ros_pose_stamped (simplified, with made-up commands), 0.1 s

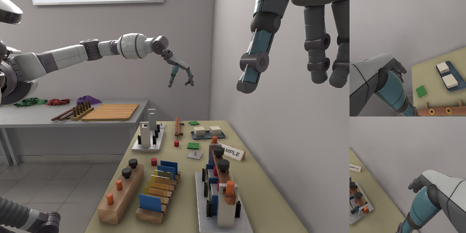R 679 -611 431, 0 0 -100, 100 0 0, 119, tips 21 -14 152, 30 130 154, 6 130 155. L 899 251 281, 0 1 -100, -100 9 0, 106, tips 21 14 152, 27 -129 153, 6 -95 148. Base. Camera 446 -784 461, 35 88 -32, 93 -37 -2
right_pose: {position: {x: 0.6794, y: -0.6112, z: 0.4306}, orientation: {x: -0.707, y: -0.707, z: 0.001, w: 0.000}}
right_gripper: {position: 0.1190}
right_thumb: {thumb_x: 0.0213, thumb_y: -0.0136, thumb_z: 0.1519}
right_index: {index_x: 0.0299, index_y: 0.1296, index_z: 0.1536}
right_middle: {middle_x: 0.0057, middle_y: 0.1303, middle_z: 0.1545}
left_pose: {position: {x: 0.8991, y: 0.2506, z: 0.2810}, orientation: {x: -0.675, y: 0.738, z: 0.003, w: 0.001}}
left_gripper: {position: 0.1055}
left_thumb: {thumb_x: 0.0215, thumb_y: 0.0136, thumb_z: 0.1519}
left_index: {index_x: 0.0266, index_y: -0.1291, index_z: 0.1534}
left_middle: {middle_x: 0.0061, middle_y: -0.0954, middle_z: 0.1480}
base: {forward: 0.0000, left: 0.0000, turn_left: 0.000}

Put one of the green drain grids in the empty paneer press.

right_pose: {position: {x: 0.6792, y: -0.6111, z: 0.4305}, orientation: {x: -0.707, y: -0.707, z: 0.001, w: 0.000}}
right_thumb: {thumb_x: 0.0212, thumb_y: -0.0135, thumb_z: 0.1519}
left_pose: {position: {x: 0.8992, y: 0.2505, z: 0.2810}, orientation: {x: -0.675, y: 0.738, z: 0.003, w: 0.001}}
left_gripper: {position: 0.0864}
left_index: {index_x: 0.0217, index_y: -0.1296, index_z: 0.1525}
left_middle: {middle_x: 0.0081, middle_y: -0.0564, middle_z: 0.0970}
base: {forward: -0.0001, left: 0.0002, turn_left: 0.000}
